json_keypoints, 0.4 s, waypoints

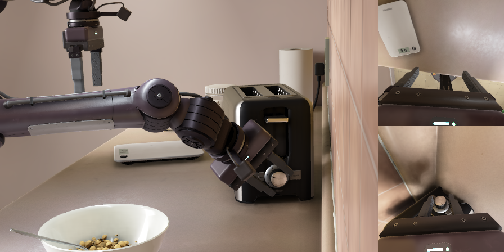R 826 -53 53, 58 54 -61, -66 -13 -74, 39. L 430 112 215, 0 0 -100, 0 -100 0, 110. Camera 840 -1077 359, -16 97 -19, 99 15 -4
{"right": {"points": [757.2, -117.6, 127.0, 845.8, -49.1, 74.8, 806.8, -56.7, 31.7]}, "left": {"points": [430.2, 111.8, 334.6, 430.0, 46.8, 214.6, 430.0, 176.8, 214.6]}}

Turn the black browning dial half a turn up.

{"right": {"points": [733.2, -122.6, 88.8, 834.2, -52.0, 80.5, 815.1, -55.5, 25.2]}, "left": {"points": [429.9, 110.5, 334.7, 429.8, 45.6, 214.7, 429.8, 175.6, 214.8]}}
